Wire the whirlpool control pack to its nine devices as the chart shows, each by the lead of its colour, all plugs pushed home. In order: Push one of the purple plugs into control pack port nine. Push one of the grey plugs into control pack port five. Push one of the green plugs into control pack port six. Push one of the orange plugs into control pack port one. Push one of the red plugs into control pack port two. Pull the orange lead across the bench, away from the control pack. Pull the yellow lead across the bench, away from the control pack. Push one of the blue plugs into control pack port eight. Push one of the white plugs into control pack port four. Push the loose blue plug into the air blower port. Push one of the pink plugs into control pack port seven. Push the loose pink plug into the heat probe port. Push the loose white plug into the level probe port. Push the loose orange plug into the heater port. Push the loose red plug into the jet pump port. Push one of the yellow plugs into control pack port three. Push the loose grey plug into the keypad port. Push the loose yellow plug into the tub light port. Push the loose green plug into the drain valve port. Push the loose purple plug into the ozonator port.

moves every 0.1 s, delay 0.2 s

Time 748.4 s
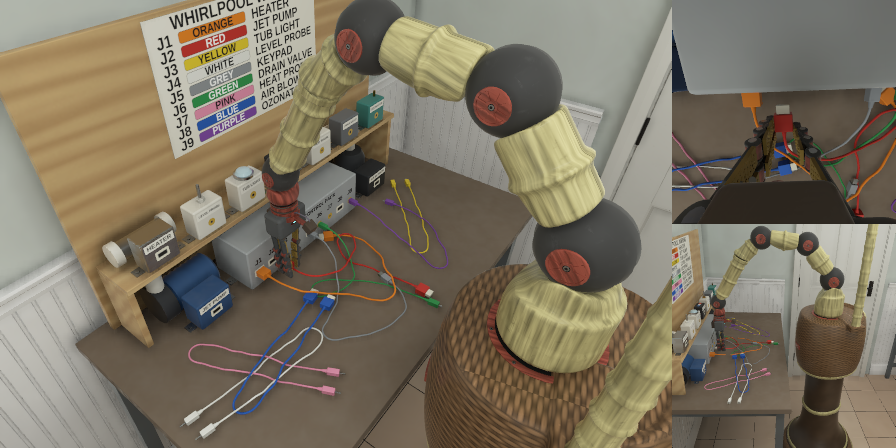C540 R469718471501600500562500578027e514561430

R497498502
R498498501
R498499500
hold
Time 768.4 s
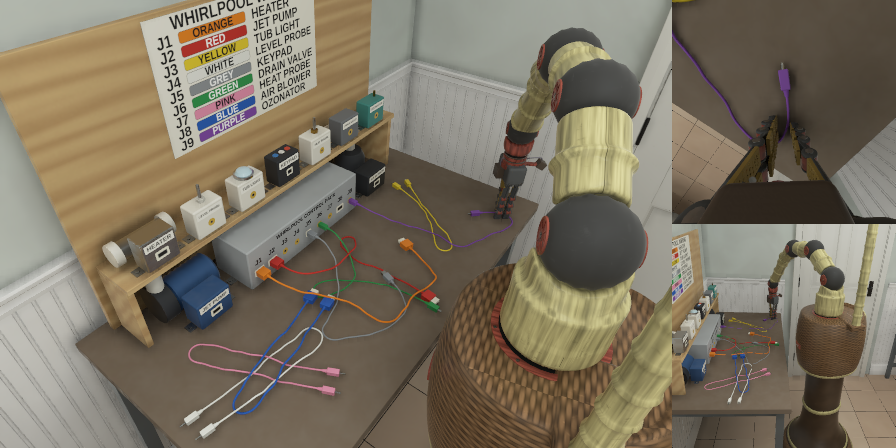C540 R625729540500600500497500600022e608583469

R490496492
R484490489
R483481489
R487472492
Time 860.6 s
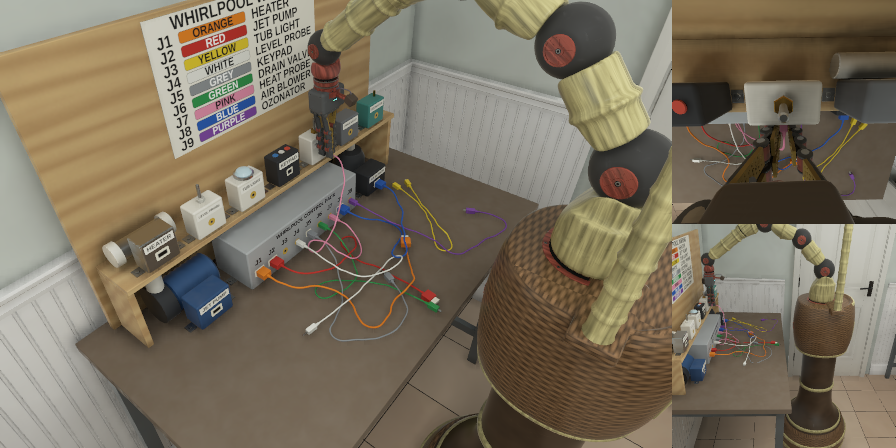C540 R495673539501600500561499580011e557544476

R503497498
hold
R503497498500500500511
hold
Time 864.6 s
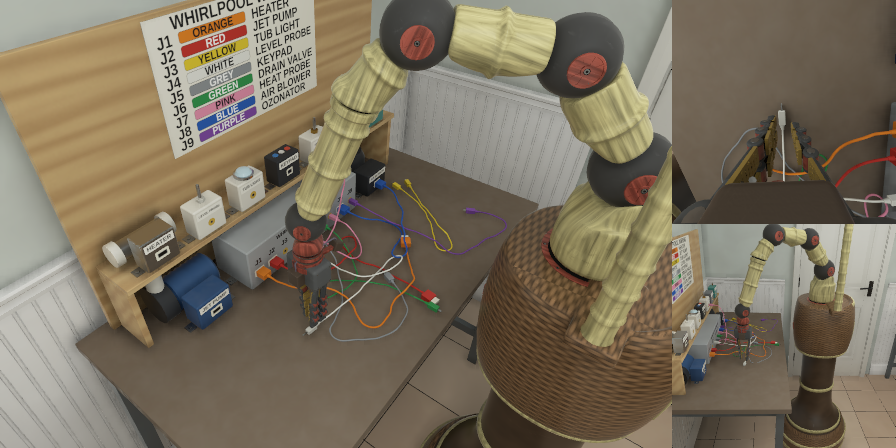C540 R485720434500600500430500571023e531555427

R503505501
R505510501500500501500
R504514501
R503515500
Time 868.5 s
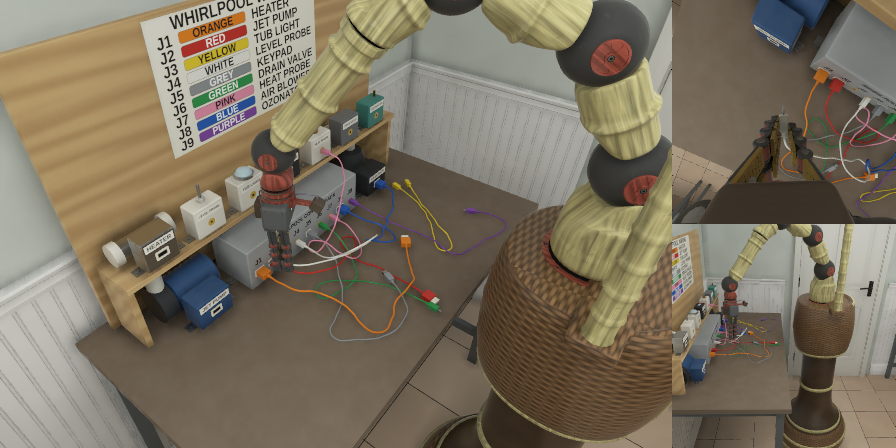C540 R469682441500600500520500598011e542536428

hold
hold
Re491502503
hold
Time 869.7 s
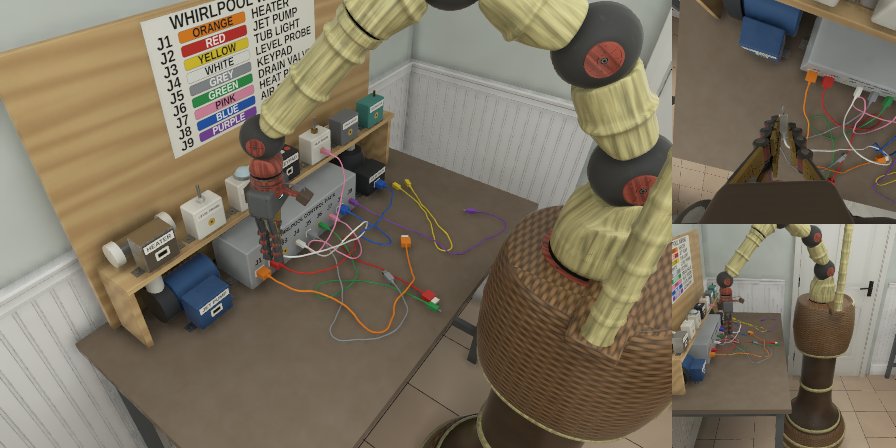C540 R464676443500600499540501592011e541535429

R460489517500515500500
R459497519
R465502518500501501500
R474502516
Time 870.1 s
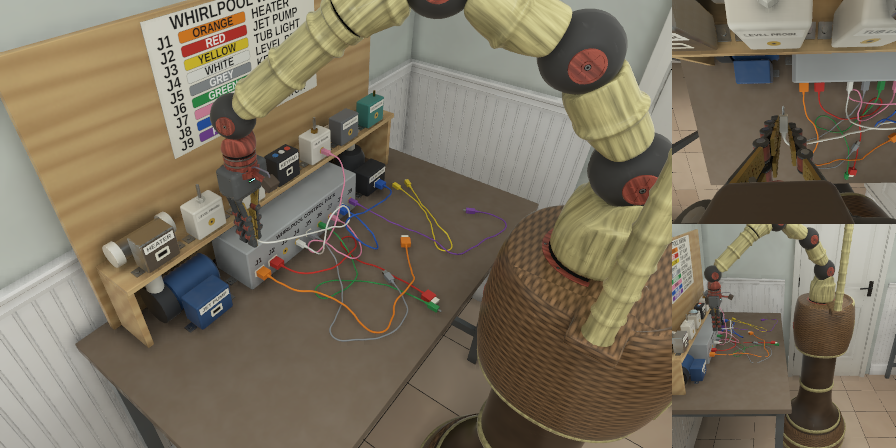C540 R449671450501600499563500578011e534543432

R484502513
R490500509
R495500506
R497499504
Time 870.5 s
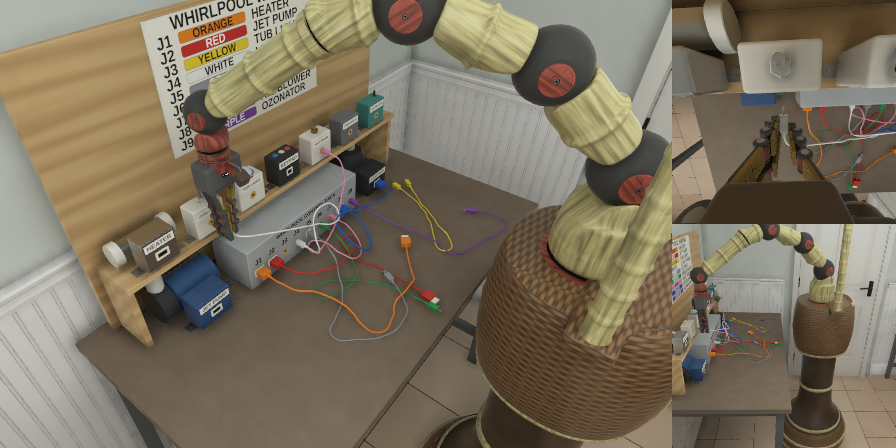C540 R438673457500600499563501578011e529550435

R498498503
hold
R500498500
R501498500
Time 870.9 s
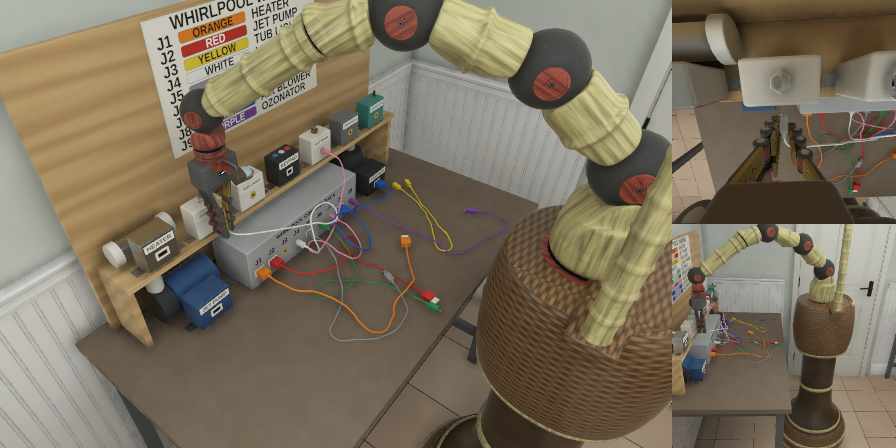C540 R437673458500600499563501578011e528552436

hold
hold
hold
hold
R502498500501500500500
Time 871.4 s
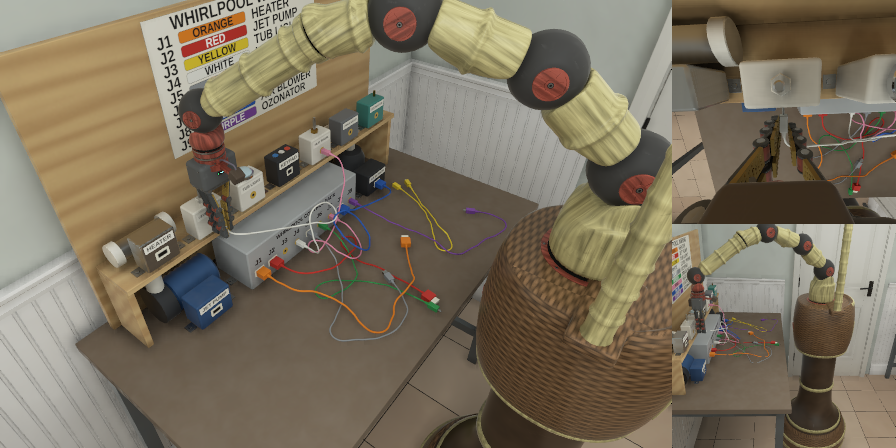C540 R437673458500600499563501578011e528552436

R501498500501499500500
R500498501501499500500
R499498502
R498498503
R498498503
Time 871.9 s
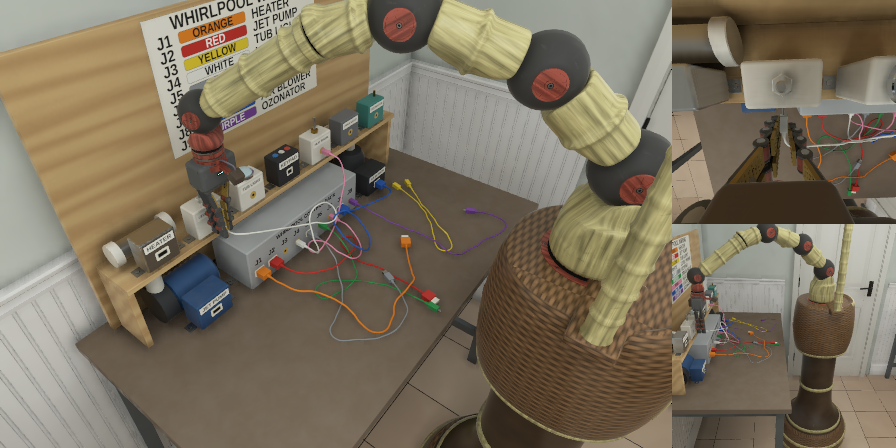C540 R436673458500600501562499578011e527553436

R498497503
R498498503
R497497504
R495497505
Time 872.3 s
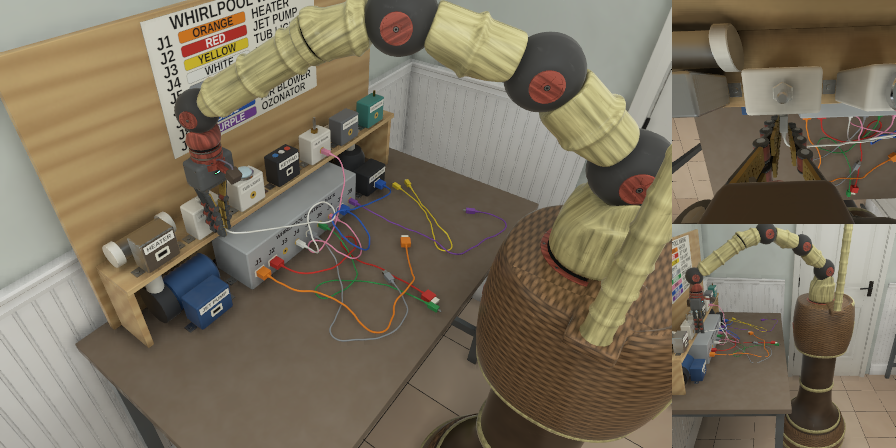C540 R435673459501600500562499578011e526555436

R494497506
R494496506
R493496507
R492496507
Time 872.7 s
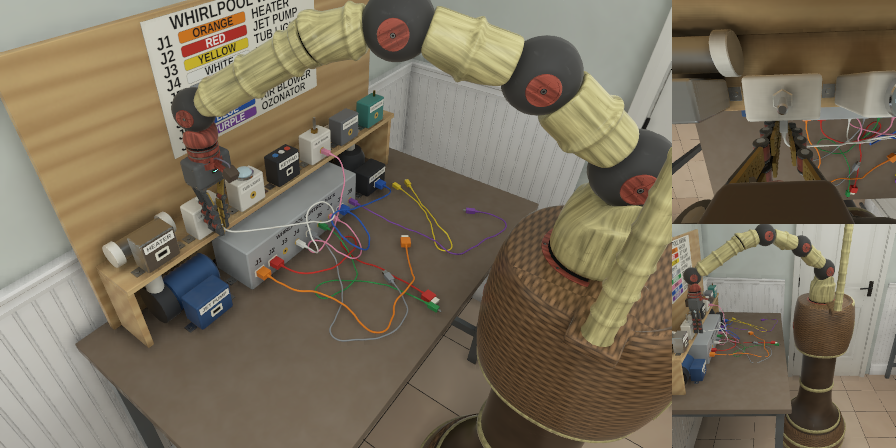C540 R433673460501600500562499578011e525557437

hold
hold
R499497502
R501497500
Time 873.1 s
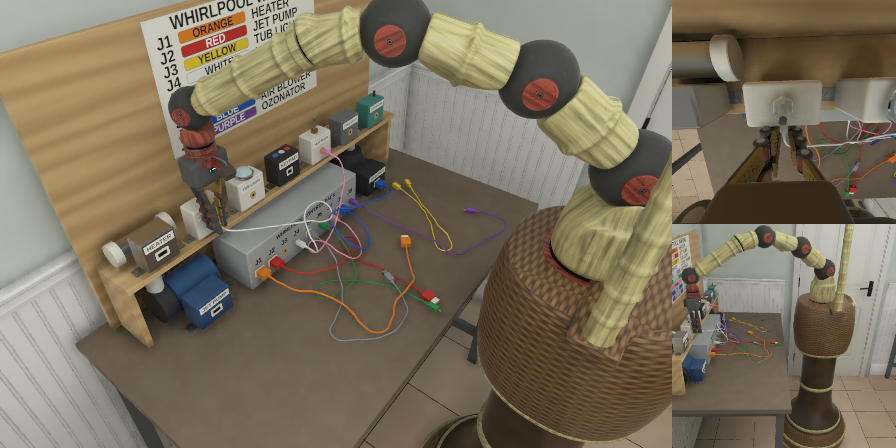C540 R432673461502600500562499578011e524559438

R503498499
R504498499
R504498499
hold
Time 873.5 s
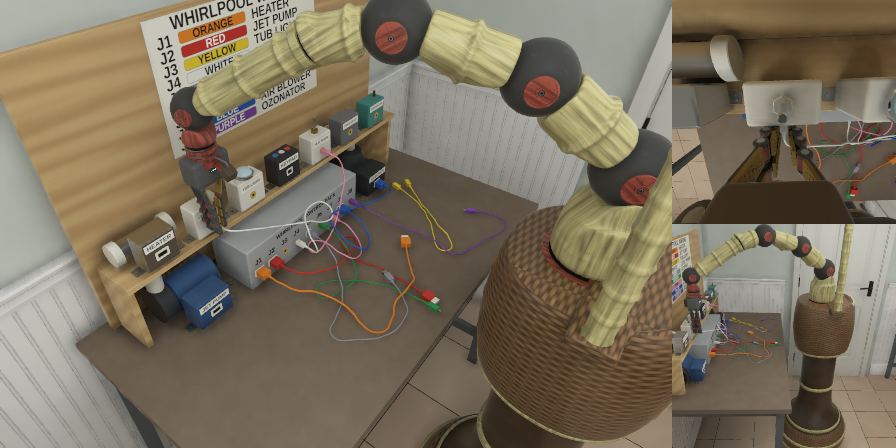C540 R432673461500600500562500579011e525556437

hold
R504498499500500500524
hold
hold
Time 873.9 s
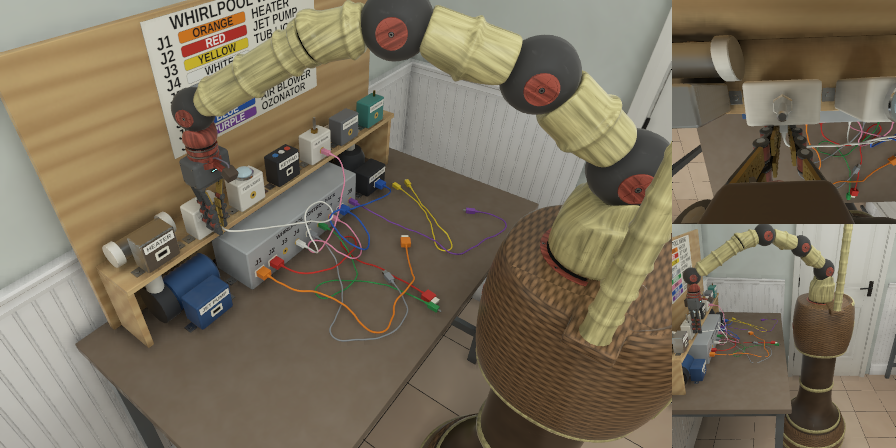C540 R433673461500600501562500579011e526556437

hold
hold
hold
hold
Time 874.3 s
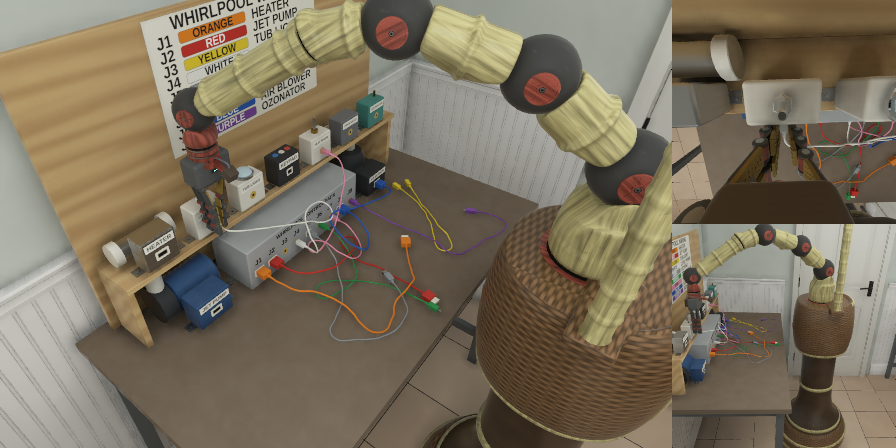C540 R433673461500600501562499579018e526555437

hold
hold
hold
R502493500
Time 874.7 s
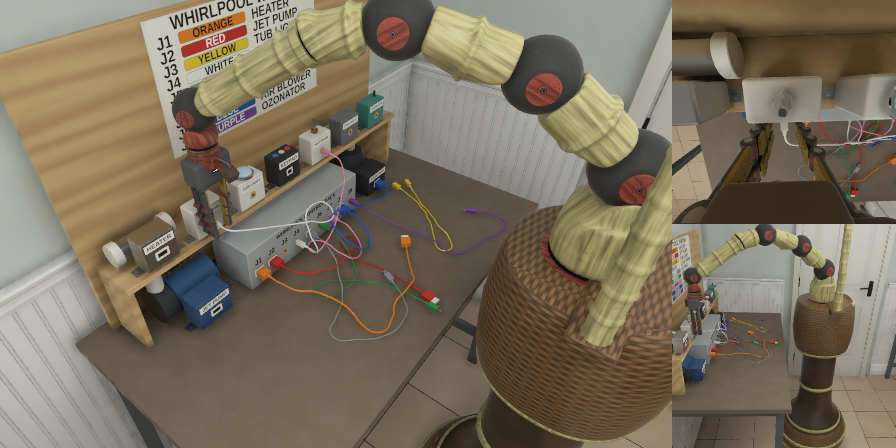C540 R433673461500600501562499579036e526556437

R502487500
R507483496
R518484488
R531488477
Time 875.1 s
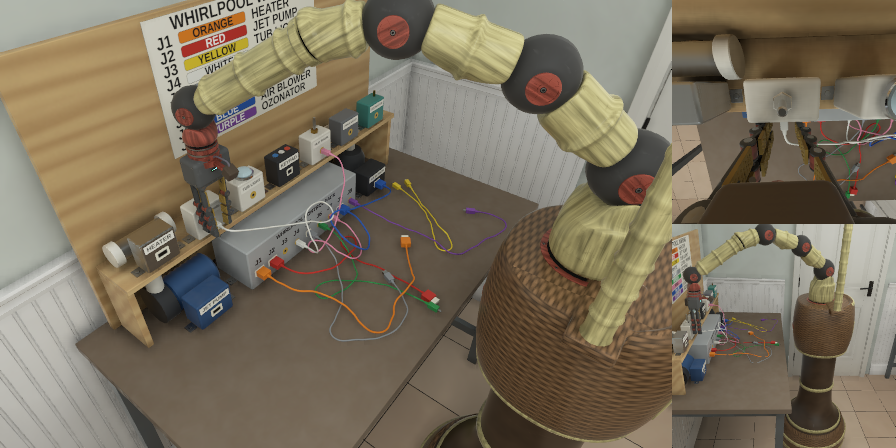C540 R433671461500600501562499579036e527553436

R543493467
R548497464
R547498465
R540499471
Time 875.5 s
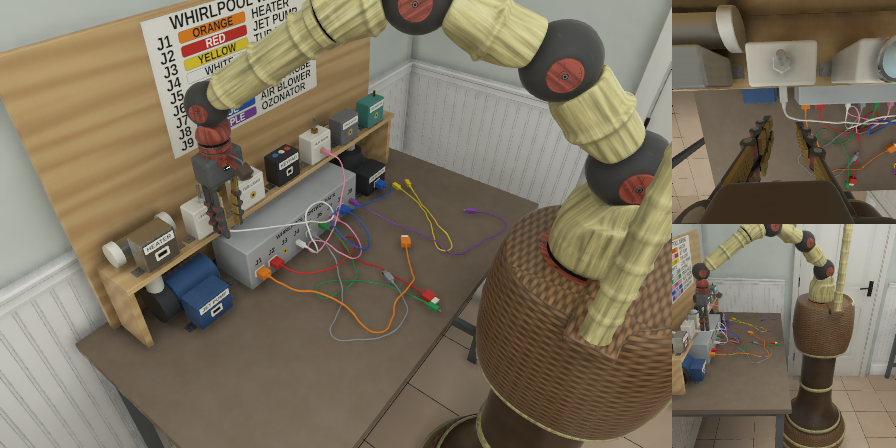C540 R446667450499600501562500579036e537539430

R532499477
R524499483
R517498488
R512499492
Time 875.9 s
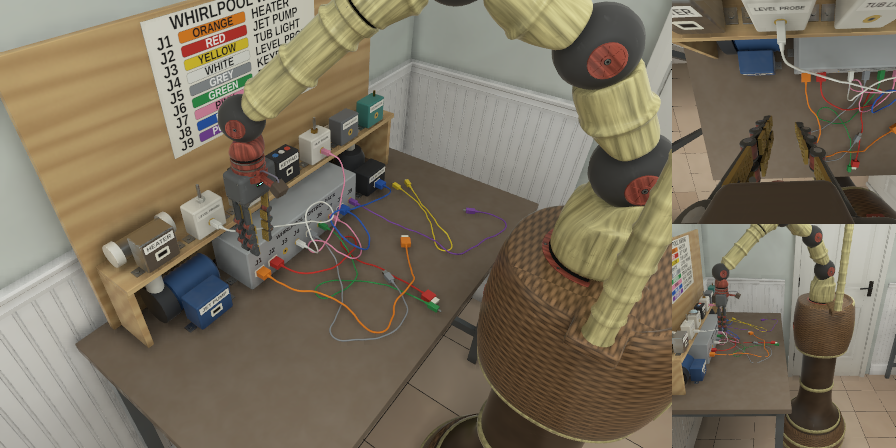C540 R462667438499600501562500579036e544531425

hold
hold
hold
hold
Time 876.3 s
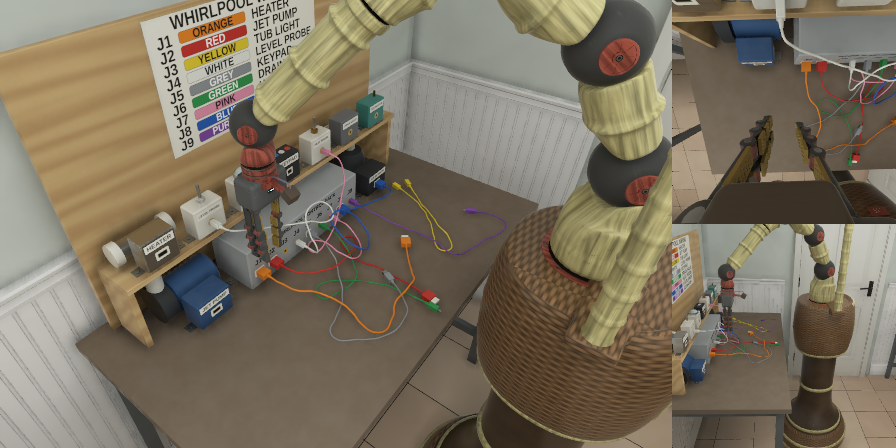C540 R464667436500600501562499579036e546530424

hold
B500503500
B500512500
B500525500
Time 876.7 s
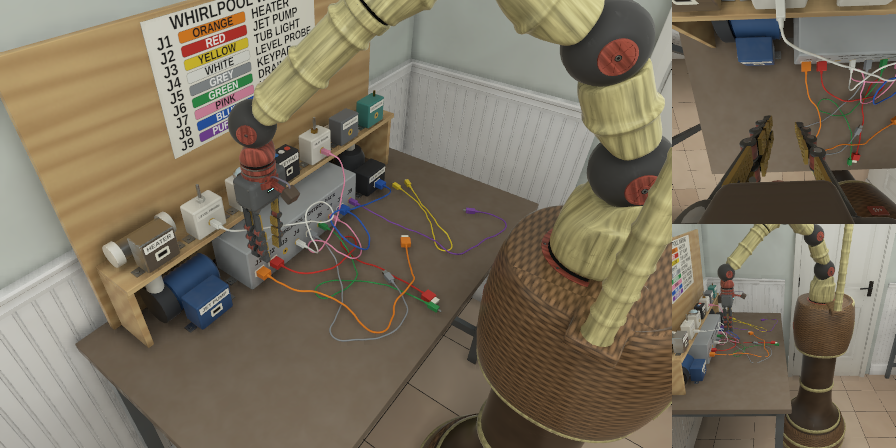C540 R464668436500600501562499579036e545530423

B499536500
B499544500
B499547500
B500545500
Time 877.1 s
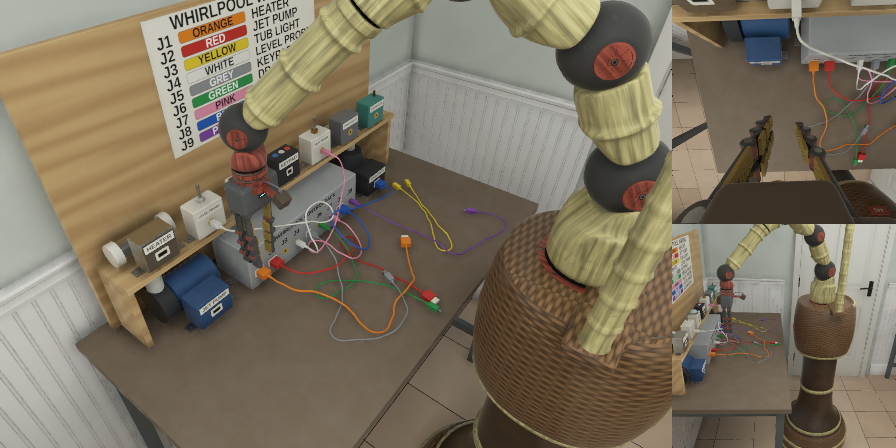C540 R458667427500600500562500579036e537530413

B500538500
B499528500
B499514500
hold
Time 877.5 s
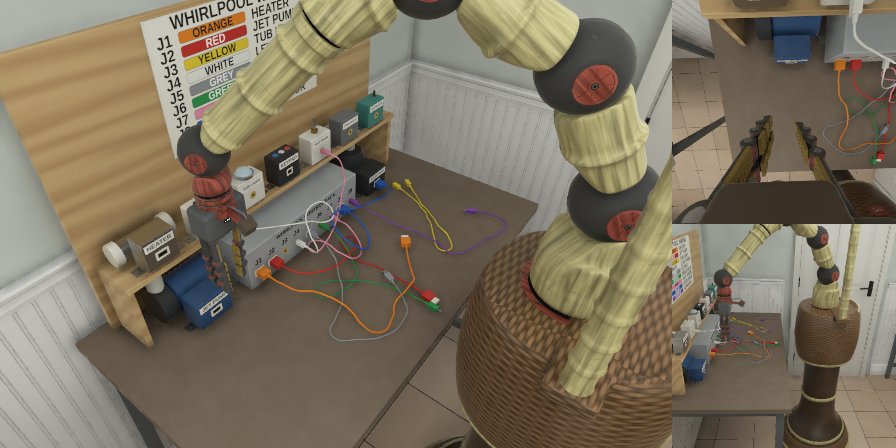C540 R446668413500600501562499579036e528530401

hold
R501498500
hold
hold
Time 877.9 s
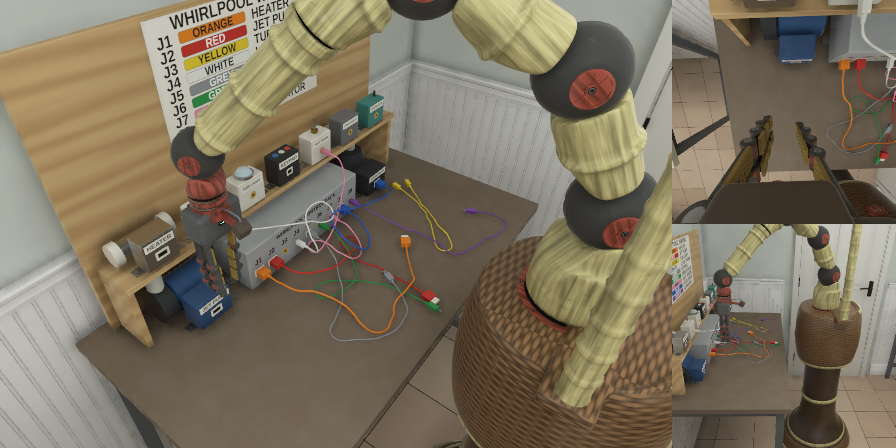C540 R447667413500600500562500578036e527530400

hold
hold
hold
hold
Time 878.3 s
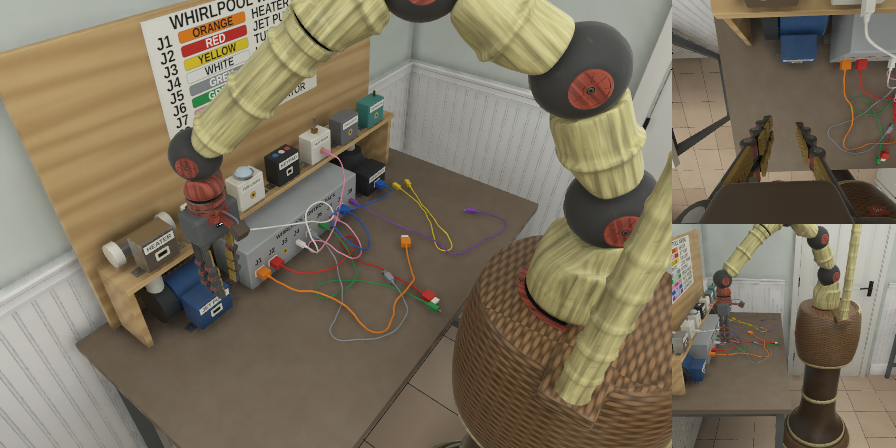C540 R446668411500600501562499579036e527530400

hold
R507501505500501500500
R514504511500502500500
R525508522500504500500
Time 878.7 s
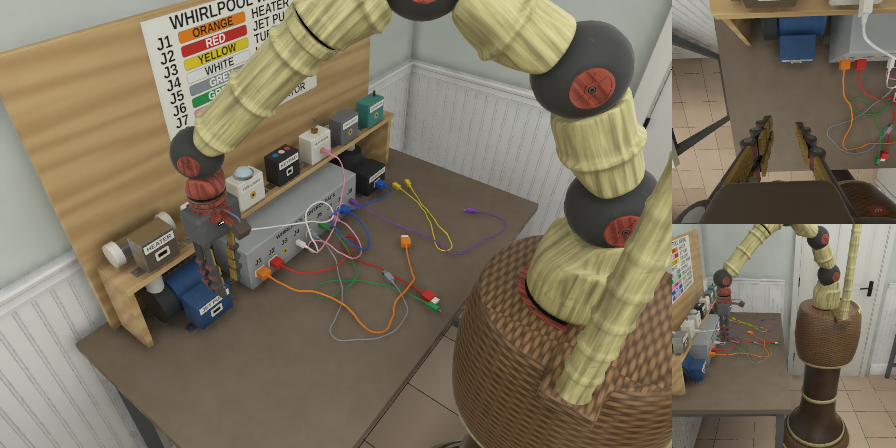C540 R446667412500600501562500578036e527530400

R533511531500505501500
R543516539500508500500
R548518543500510500500
R550520545500512500500
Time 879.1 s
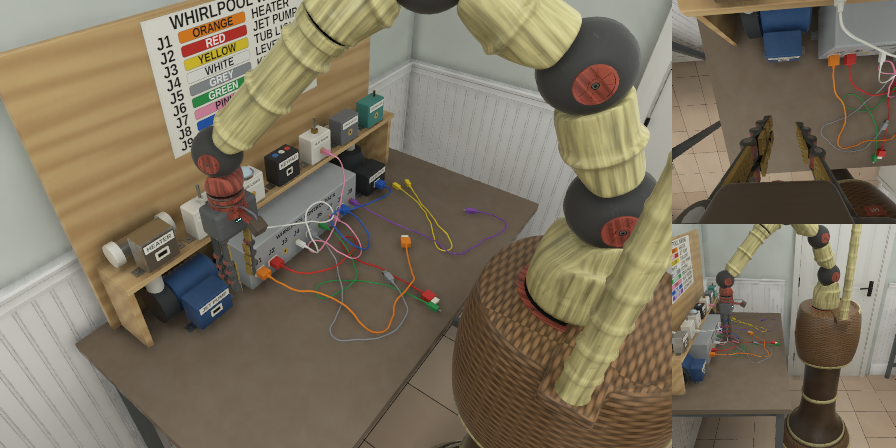C540 R457672422500600500567500575036e532528406

R549520545500513500500
R550520545501514499500
R550519545501514499500
R549519545501515500500
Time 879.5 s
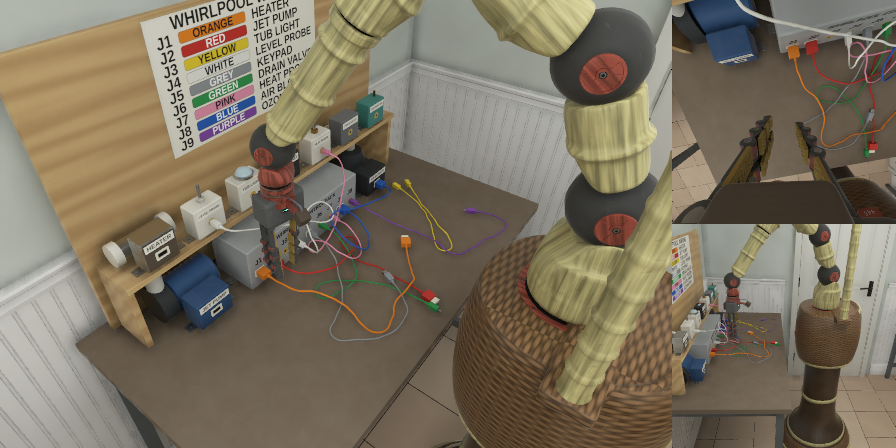C540 R479682442500600500580500560036e538528417

R549520545500516500500
R549520545501515500500
R550520546501515499500
R549519546501515499500
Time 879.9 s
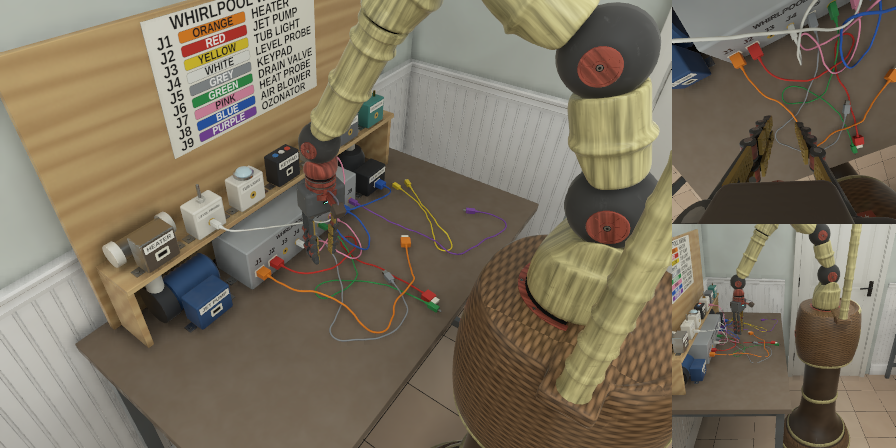C540 R499691460499600499591501541036e544530430

R549519545501515499500
R549520545501514500500
R550520546501514500500
R550520546501513499500
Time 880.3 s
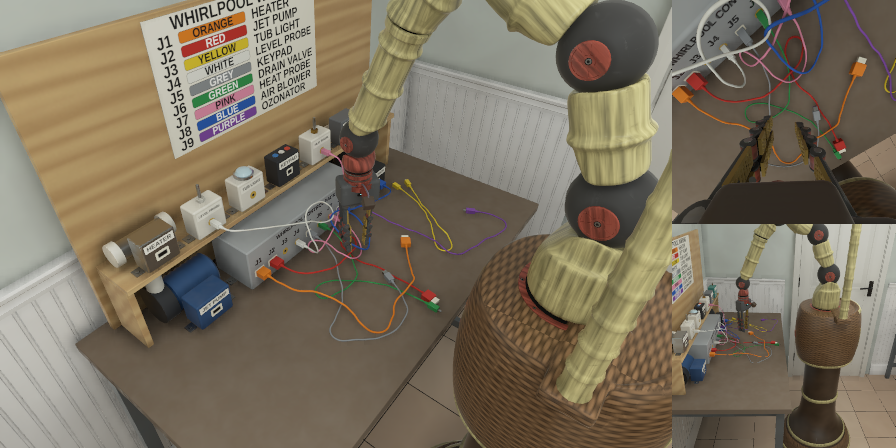C540 R519699478499600499598501521036e552535444

R549520546501512499500
R545520542501510499500
R540519537501508500500
R531520529501505500500
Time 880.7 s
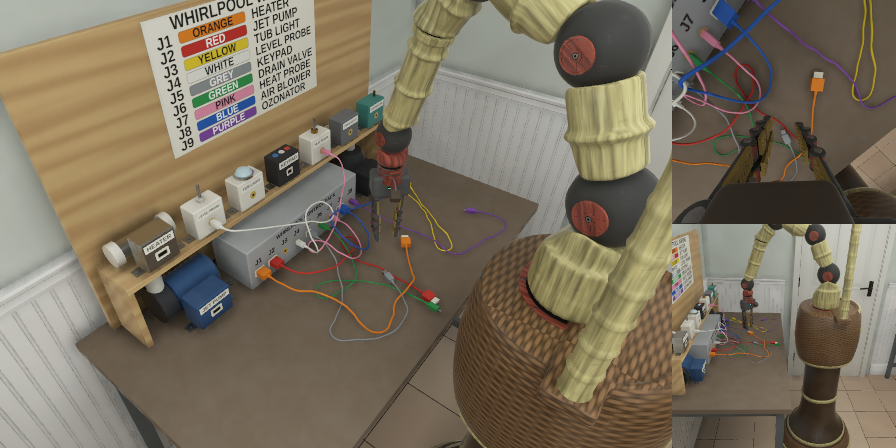C540 R537707495499600499600501506036e562543459

R522521520501503499500
R511519511
R503514504
R500507500
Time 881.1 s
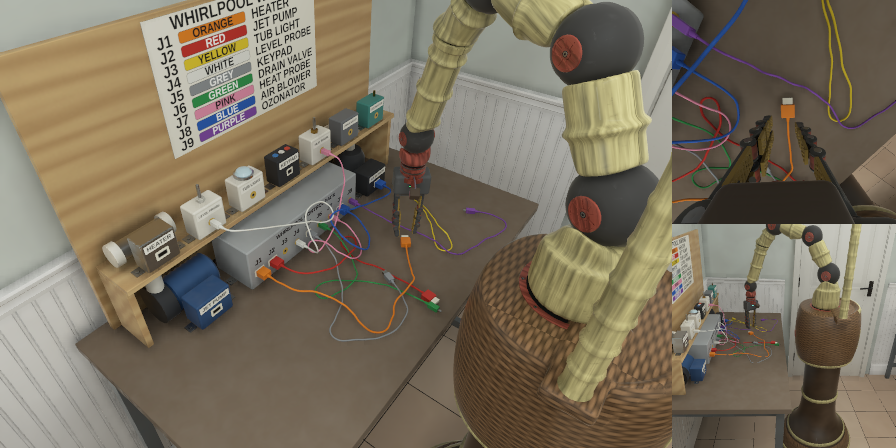C540 R549716505499600499600501499036e567551468

hold
hold
hold
hold
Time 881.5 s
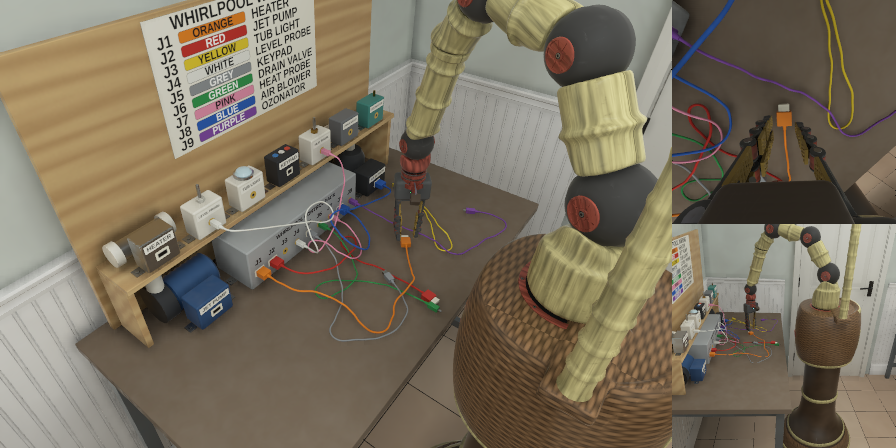C540 R549719506500600500600500499036e566552469

hold
R498498498
hold
R499498498
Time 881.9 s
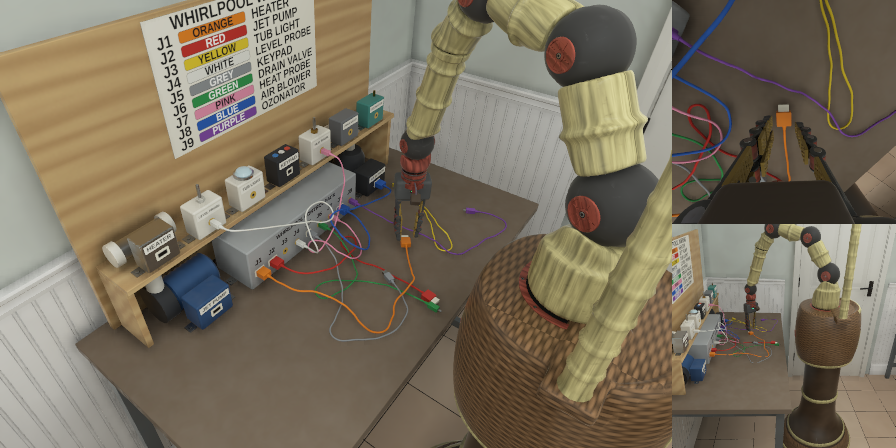C540 R549719506500600500600500499036e566552469

hold
hold
R501504497
R501510495501501500500
R501516495
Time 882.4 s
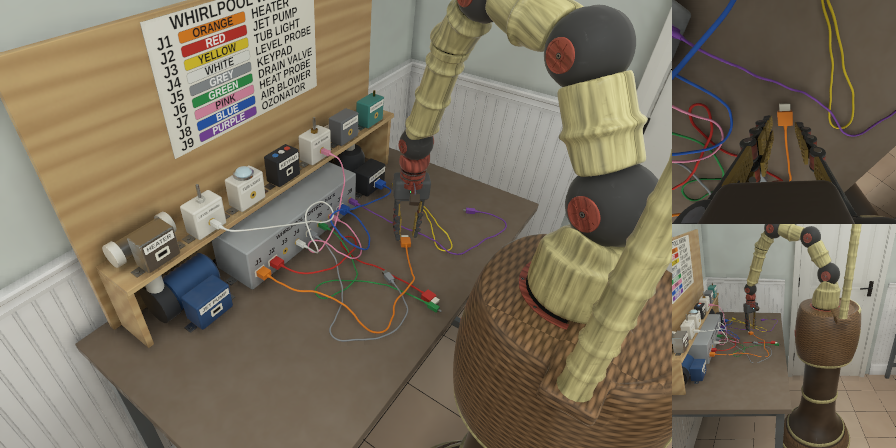C540 R549720506500600500600500499036e566553469

R500516497
R500514498
R500511499
R500506500
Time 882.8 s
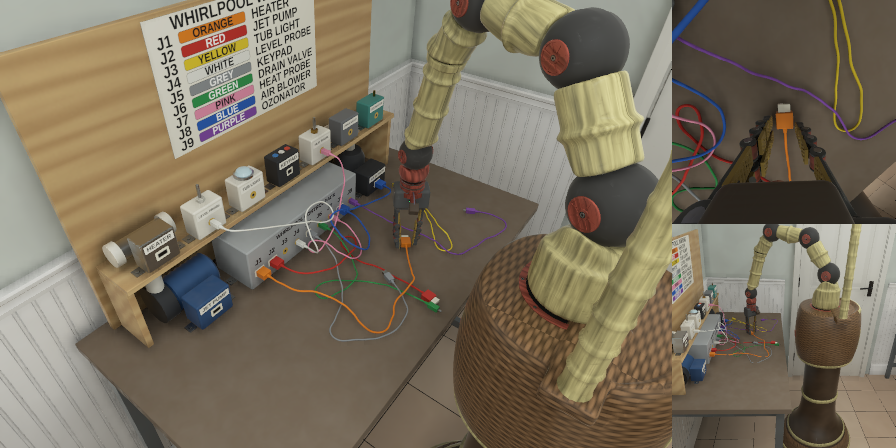C540 R549727505500600500600500498036e564558471

R501504499
hold
hold
R501500498500500500490
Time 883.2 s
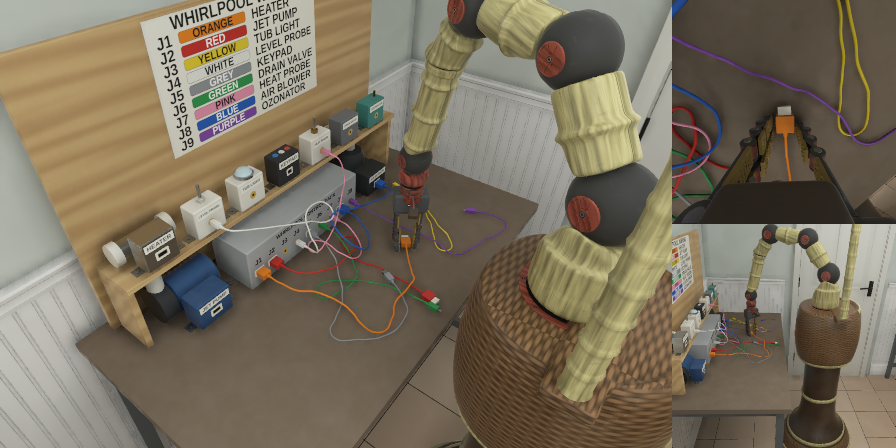C540 R549729505500600500600500498036e564560472

R501501498500500500490
R501501498500500500490
hold
hold
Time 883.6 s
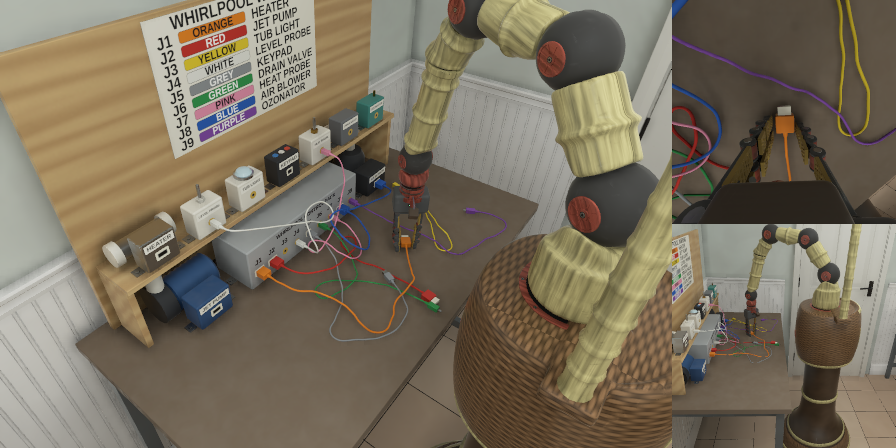C540 R549729505500600500600500498036e564560472

hold
R500501498500500500469
hold
hold
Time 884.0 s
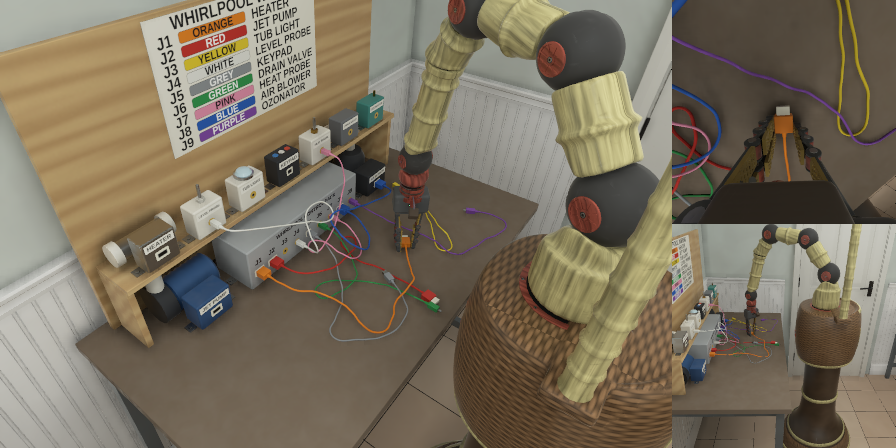C540 R549729505500600500600500498027e564560472

hold
hold
hold
R500499498
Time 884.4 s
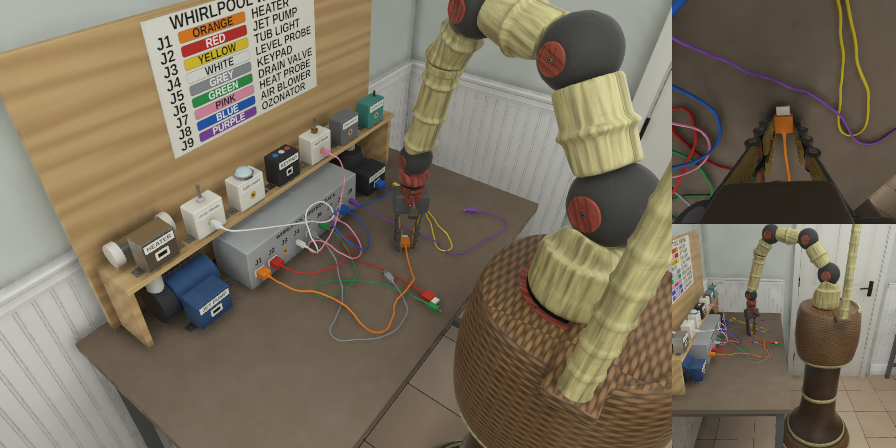C540 R549729505500600500600500498027e564560472

R500492498
R500482498
R498468496
R494460490501499500500
R483460477501496500500
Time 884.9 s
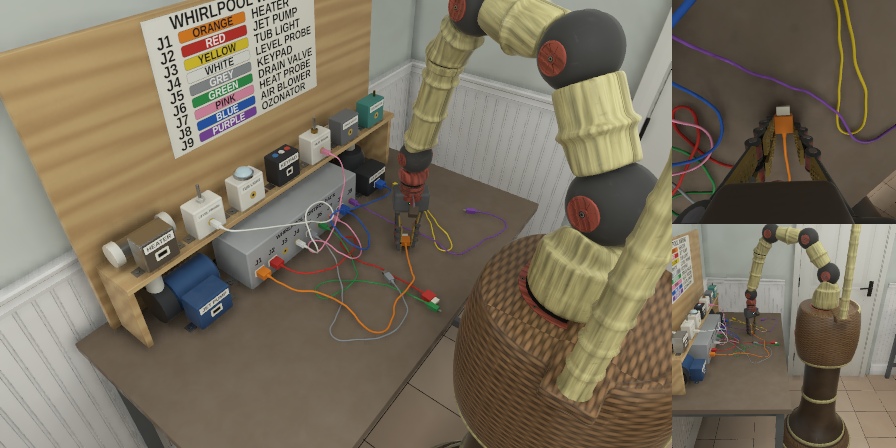C540 R549725505500600500600500498026e565555469

R471466464500494500500
R462473454499491500500
R458477450499490500500
R458478448499488500500
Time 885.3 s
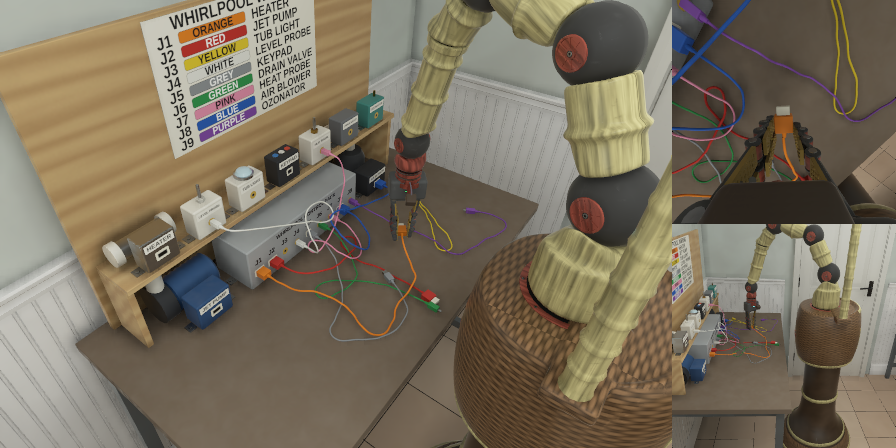C540 R540710495500600502600500504026e560542456

R458478448499487500500
R458478449499486500500
R459478449498486501500
R459478449498486501500
